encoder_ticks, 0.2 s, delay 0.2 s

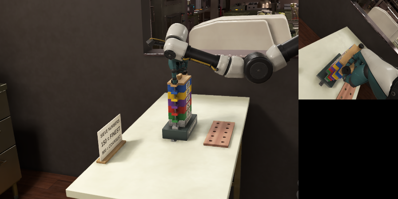R joints 53 2 58 -37 -104 77, 593 -356 1022, 1 0 -100, 1 -100 0, 12, tips 14 28 124, 17 64 125, 6 45 63, -10 43 56, -22 41 51. Torso joints 394. Base. Camera 515 997 1375, 13 -94 -31, -99 -12 -5
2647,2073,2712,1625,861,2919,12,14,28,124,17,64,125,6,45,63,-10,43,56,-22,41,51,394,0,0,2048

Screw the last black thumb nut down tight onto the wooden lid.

2709,2069,2587,1620,817,3079,0,24,55,114,19,39,115,6,45,63,-10,43,56,-21,41,52,394,0,0,2048
